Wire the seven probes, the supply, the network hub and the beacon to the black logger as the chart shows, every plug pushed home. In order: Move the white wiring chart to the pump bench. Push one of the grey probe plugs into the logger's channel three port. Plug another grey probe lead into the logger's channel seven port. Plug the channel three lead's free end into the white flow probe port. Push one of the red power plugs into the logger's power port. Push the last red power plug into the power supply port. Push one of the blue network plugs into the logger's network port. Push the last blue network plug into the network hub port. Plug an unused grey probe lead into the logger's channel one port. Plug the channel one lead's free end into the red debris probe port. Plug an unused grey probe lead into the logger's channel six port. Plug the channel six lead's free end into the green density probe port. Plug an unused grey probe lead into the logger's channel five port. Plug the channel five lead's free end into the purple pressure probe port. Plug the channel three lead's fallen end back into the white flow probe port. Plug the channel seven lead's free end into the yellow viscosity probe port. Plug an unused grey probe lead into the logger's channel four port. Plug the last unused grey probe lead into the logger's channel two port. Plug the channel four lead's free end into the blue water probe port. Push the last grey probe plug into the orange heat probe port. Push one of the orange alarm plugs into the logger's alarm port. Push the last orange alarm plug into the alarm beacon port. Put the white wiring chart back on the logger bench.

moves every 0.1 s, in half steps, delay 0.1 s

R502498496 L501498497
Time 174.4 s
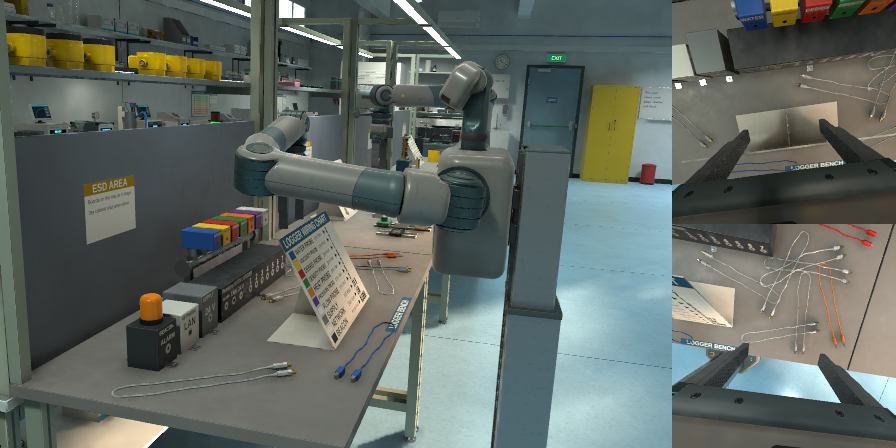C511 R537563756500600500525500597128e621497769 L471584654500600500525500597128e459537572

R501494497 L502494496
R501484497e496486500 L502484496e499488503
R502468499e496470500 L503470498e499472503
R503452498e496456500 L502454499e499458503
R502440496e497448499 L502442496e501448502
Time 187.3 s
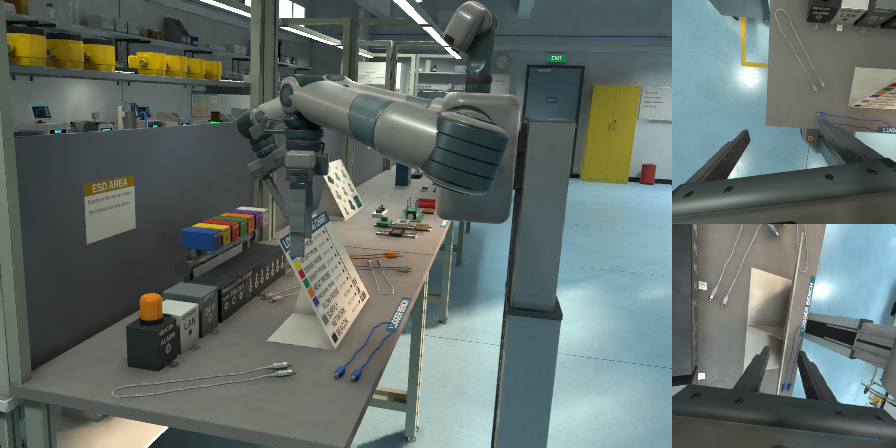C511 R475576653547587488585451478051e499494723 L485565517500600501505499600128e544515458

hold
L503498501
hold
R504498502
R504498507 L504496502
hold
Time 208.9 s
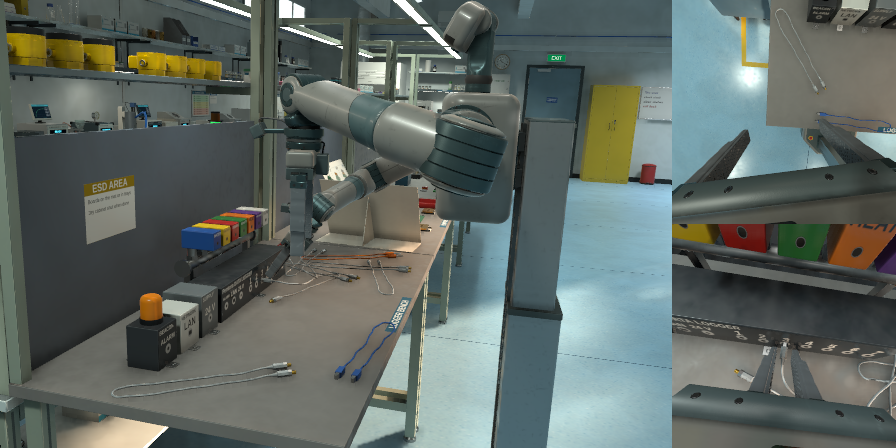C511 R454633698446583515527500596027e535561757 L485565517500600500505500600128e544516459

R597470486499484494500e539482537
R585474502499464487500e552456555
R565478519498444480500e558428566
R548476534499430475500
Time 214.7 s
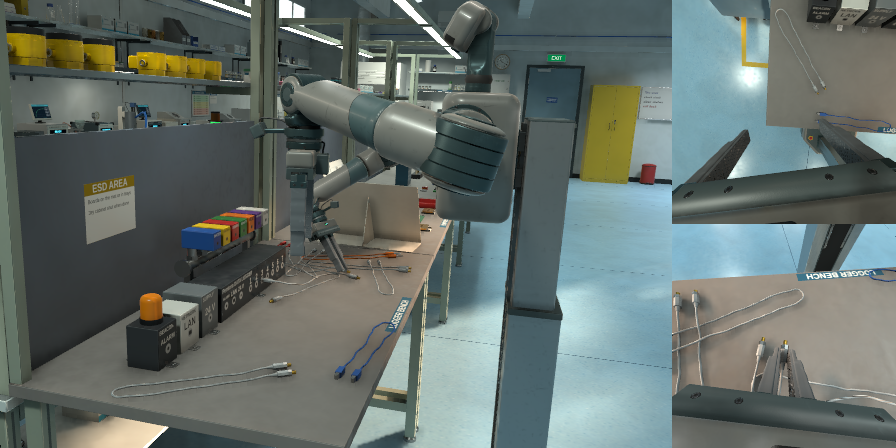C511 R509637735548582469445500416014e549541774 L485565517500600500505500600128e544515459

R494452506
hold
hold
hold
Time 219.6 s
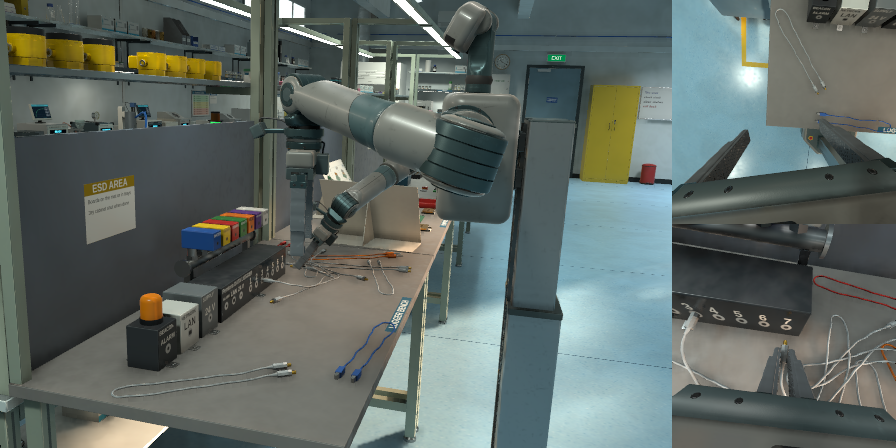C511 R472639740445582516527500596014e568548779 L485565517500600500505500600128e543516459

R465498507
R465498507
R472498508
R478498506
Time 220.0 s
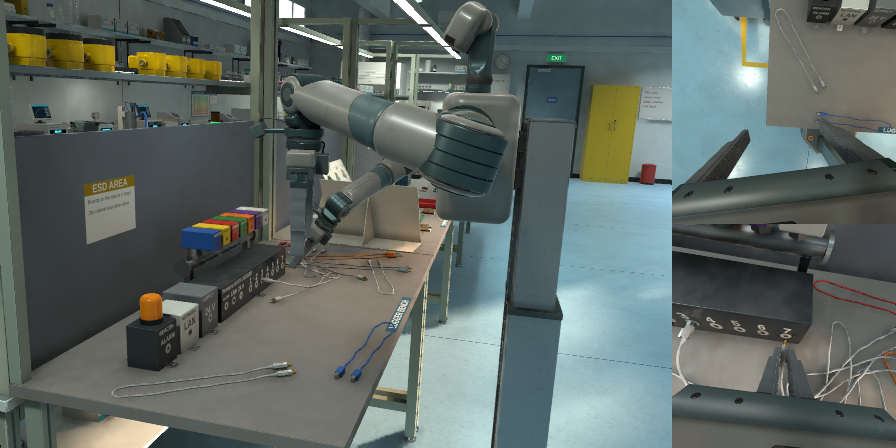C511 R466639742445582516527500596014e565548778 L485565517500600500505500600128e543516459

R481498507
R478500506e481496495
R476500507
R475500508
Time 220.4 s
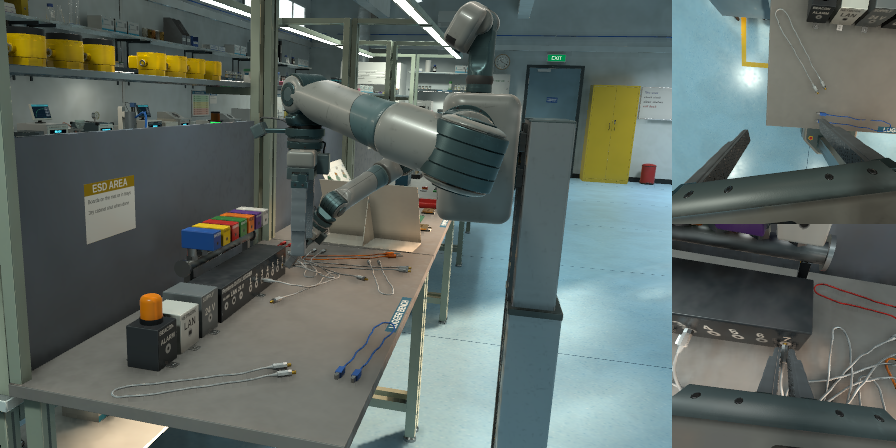C511 R463639742446583515527500596014e562548777 L485565517500600500505500600128e543516459

R479500508
R481498507
hold
hold
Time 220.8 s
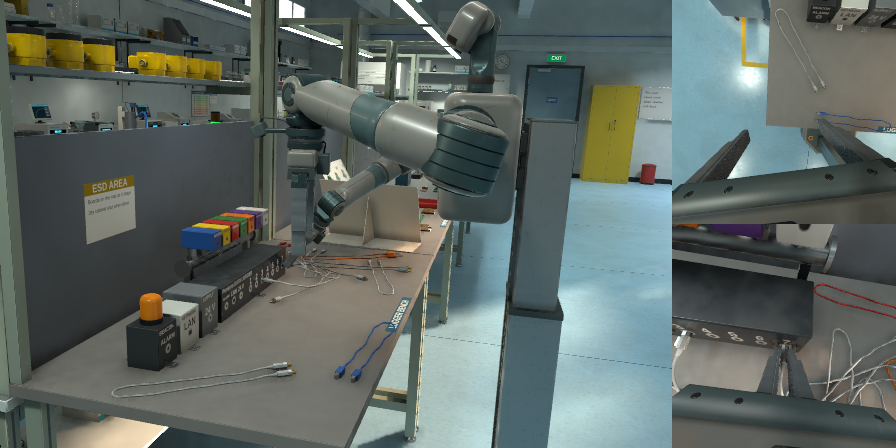C511 R462639743447583515527500596014e561547777 L485565517500600500505500600128e543516459

R489498504
R495498503500500504515
R495498503500500504514
R497500502
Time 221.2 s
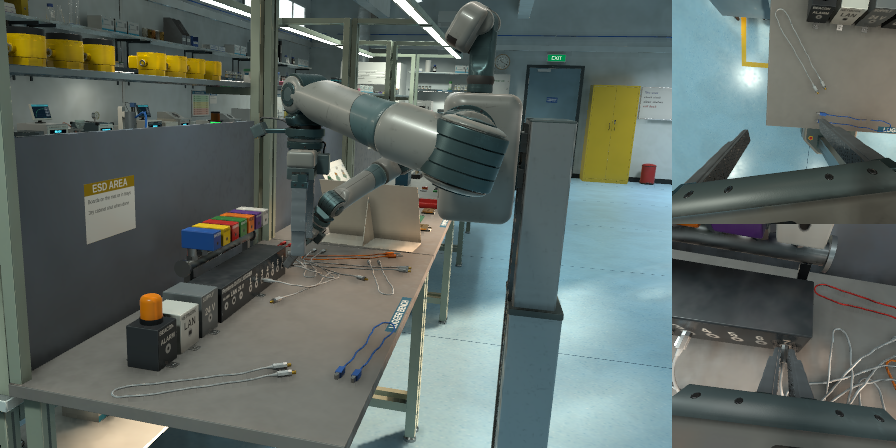C511 R462639743446583515527500596019e561548777 L485565517500600500505500600128e543516459

hold
hold
hold
hold
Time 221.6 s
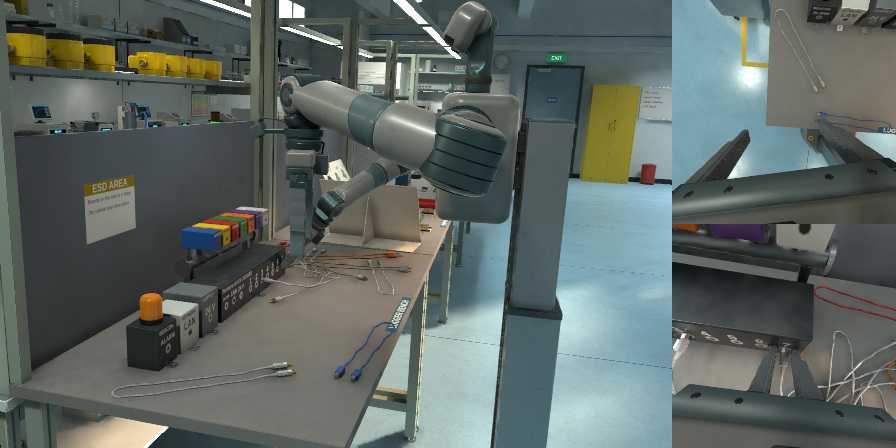C511 R461639743445582515527500596028e561548777 L485565517500600500505500600128e544516459

hold
hold
hold
hold
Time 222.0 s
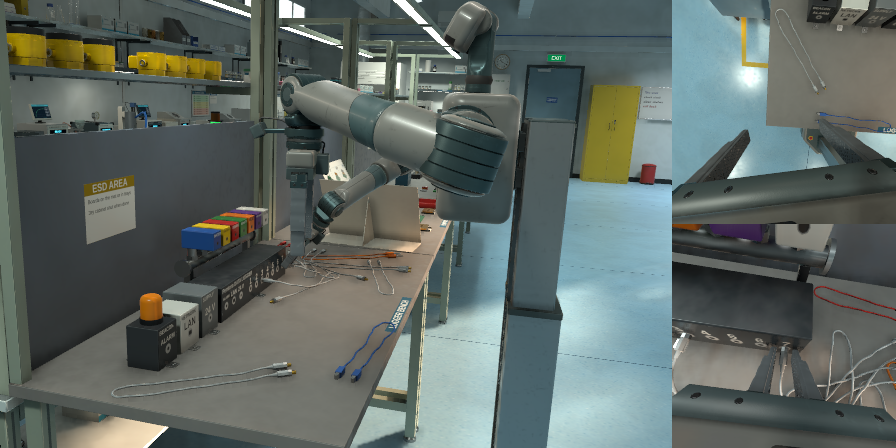C511 R461639743445582515527500596028e561548777 L485565517500600500505500600128e544516459

hold
R514482496
R526466493
R545452489
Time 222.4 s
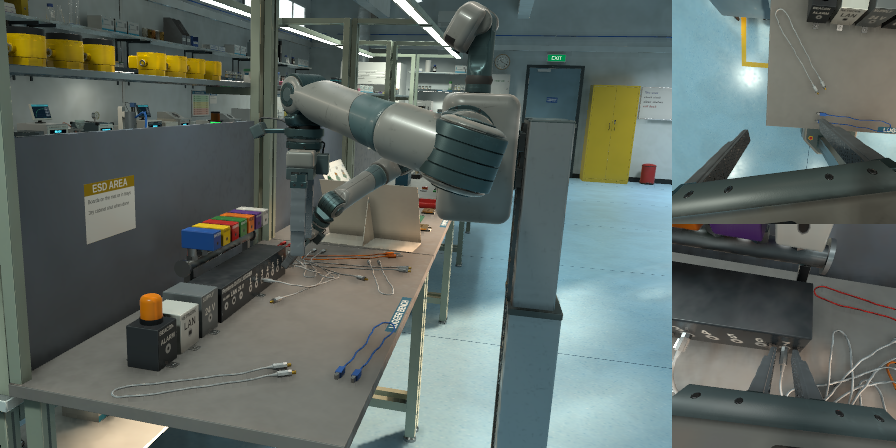C511 R462638743445582515527500596028e562548777 L485565517500600500505500600128e544516459

R560452483
R575460469500494500500
R578470451500484500500e542482515
R546480426500464500500e519486508
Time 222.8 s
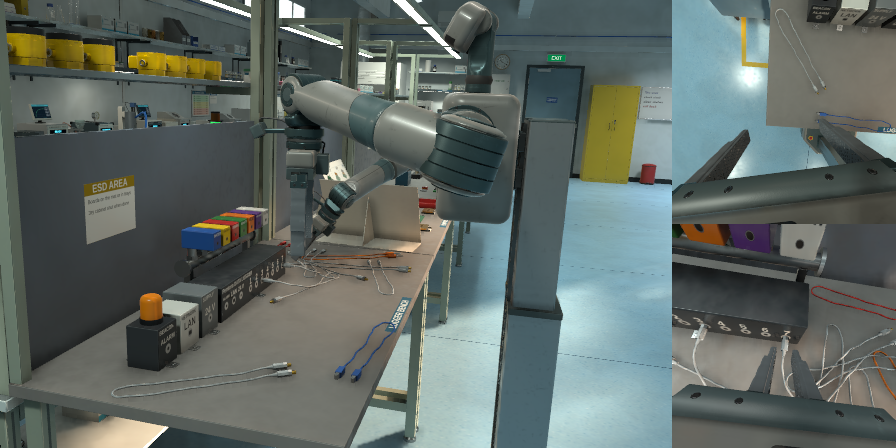C511 R471630739445582515526500597028e569544780 L485565517500600500505500600128e544516459

R506484401500444500500e486486499
R475486384500430500500e458486492
R464484377500424500500e440478489
R462484378499422498500
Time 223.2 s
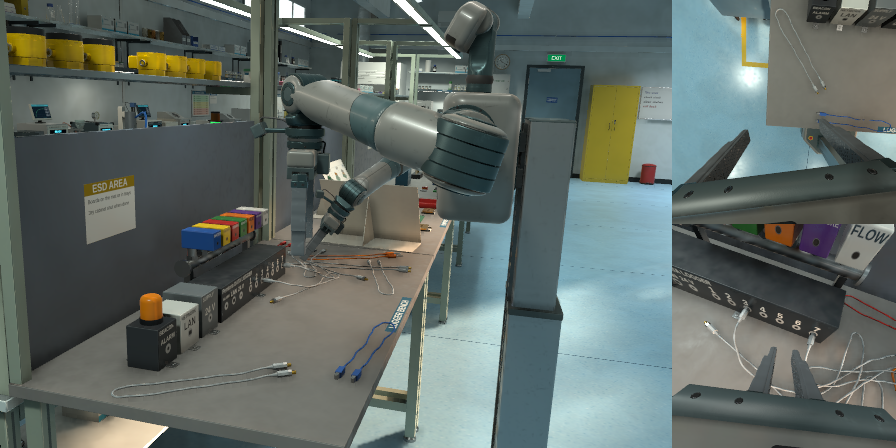C511 R475627723443582498496499600028e569541781 L485565517500600500505500600128e543516459

R464482377497422499500
R466482378497422499500
R469484379498424501500
R471490389500430500500e389448455
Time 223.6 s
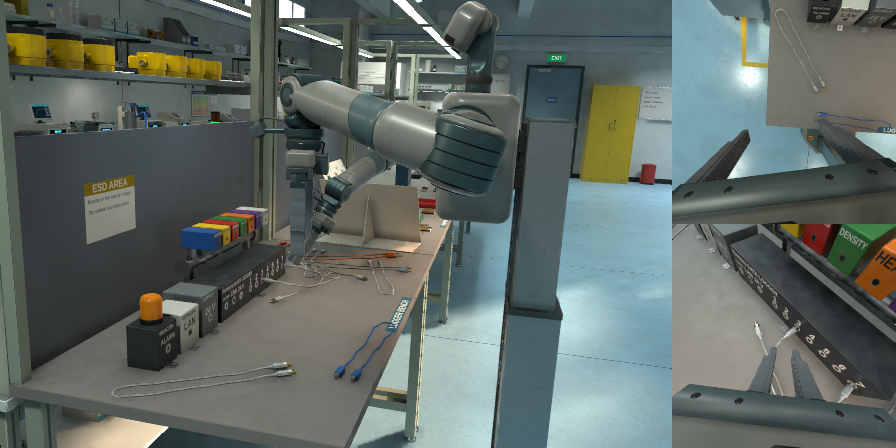C511 R468625701451582472450500587028e555536778 L485565517500600500505500600128e543516459

R476498405500438500500e392450448
R484512438500458500500
R493522469500478500500
R501520490500492500500
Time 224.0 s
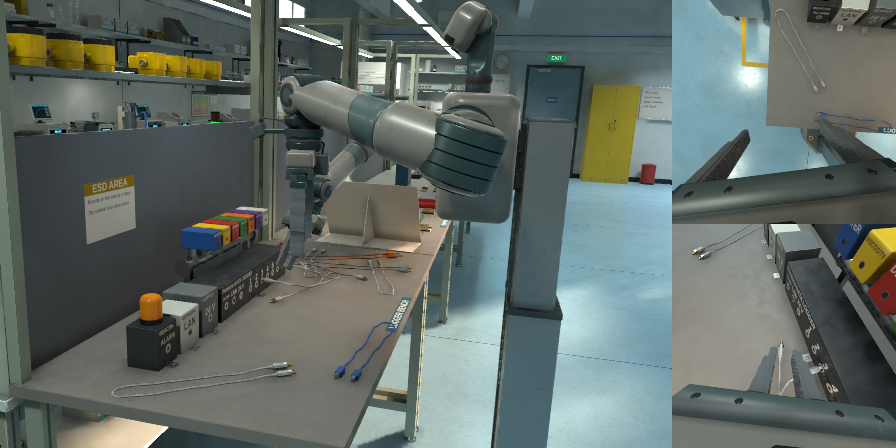C511 R463624683465582455421500561028e537529769 L485565517500600500505500600128e544516459

R504510500
hold
hold
hold
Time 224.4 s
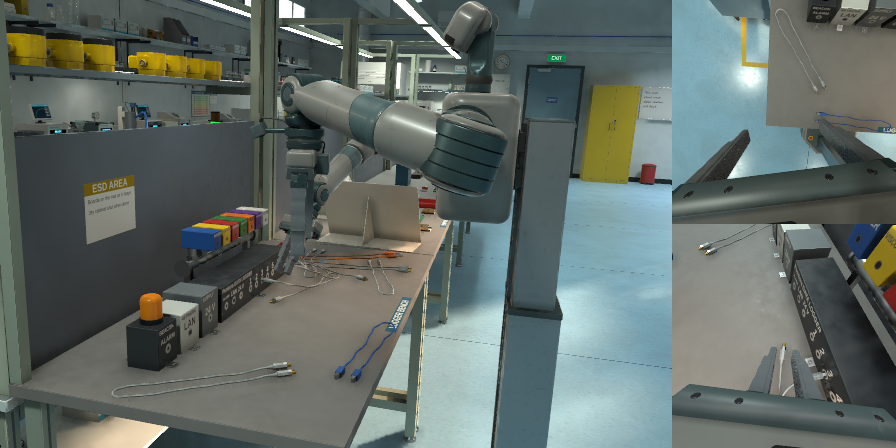C511 R463627682467582454419500558028e535530768 L485565517500600500505500600128e544516459

R497516495
R492534491
R488558484
R485568483
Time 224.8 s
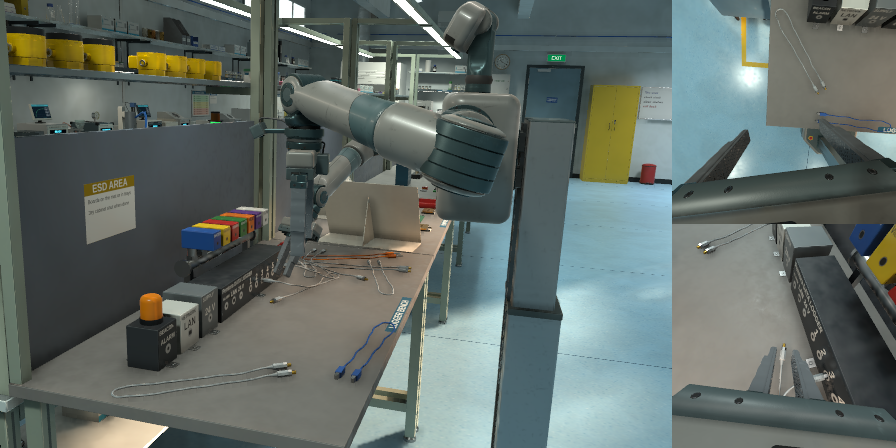C511 R462630681467582454419500558028e533532767 L485565517500600500505500600128e544516459

R488566484
R492554491
R498544497
R503538501e493520488
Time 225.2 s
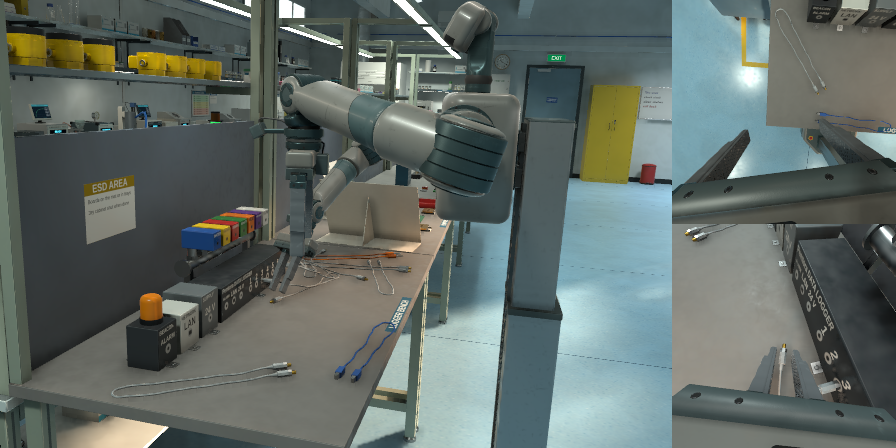C511 R459642678467582454419501558028e530540762 L485565517500600500505500600128e544516459

R503524501
hold
hold
hold
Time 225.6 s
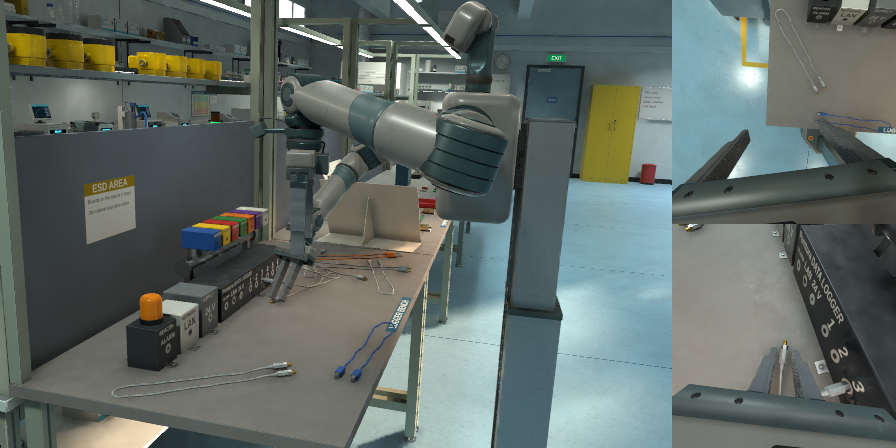C511 R459647678467582454419500558028e529542761 L485565517500600500505500600128e544516459

hold
R503498501498500501473
hold
hold
hold
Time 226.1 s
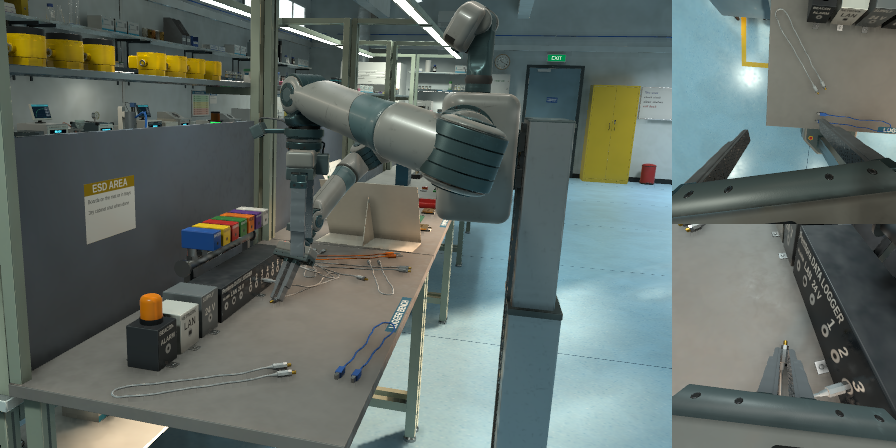C511 R459647678467582453419500558013e529543761 L485565517500600500505500600128e544516459

R504488502
R506470506
R509446511
R513426513
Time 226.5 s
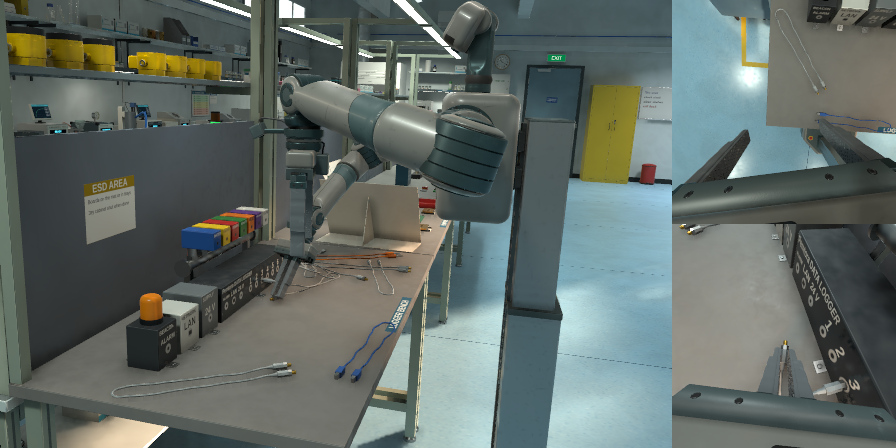C511 R460644679467582453419500559013e529542761 L485565517500600500505500600128e544516459

R514420515
R511430510
R507452508
R505476504
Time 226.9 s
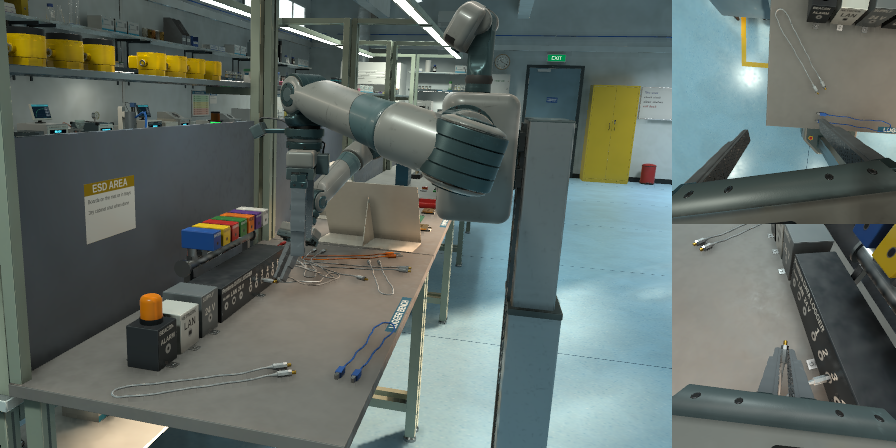C511 R461631681466582453419500559013e533534766 L485565517500600500505500600128e544516459

R504490502
hold
hold
R504488519500510500500
R508476540500524500500
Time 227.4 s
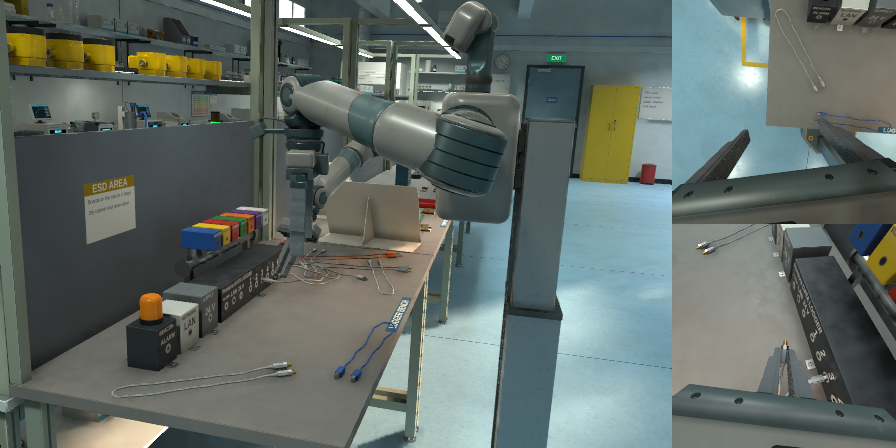C511 R461630681467582453419500558013e534532767 L485565517500600500505500600128e544516459

R512458570500542500500
R517444595500558500500e585496549
R520432614500568500500
R519426624501574502500
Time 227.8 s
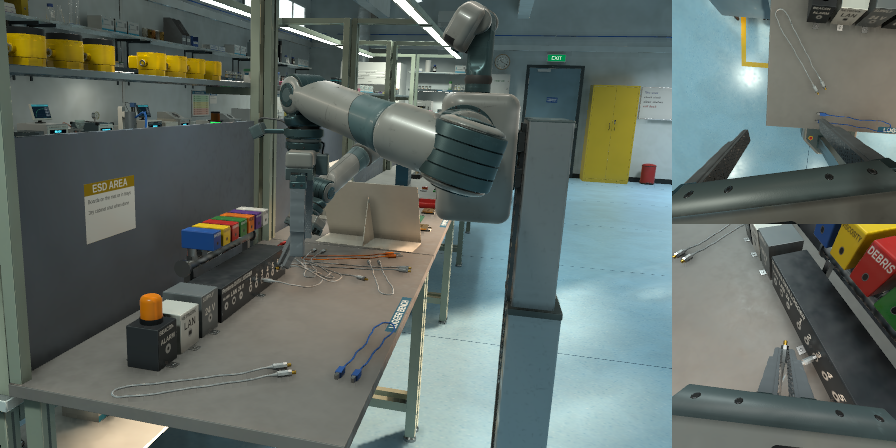C511 R463623692458582462434501575013e545532774 L485565517500600500505500600128e544516459

R522424629500578500500
R523424631500580500500
R525424632500580500500e566476524
R523426628503576501500e547474516
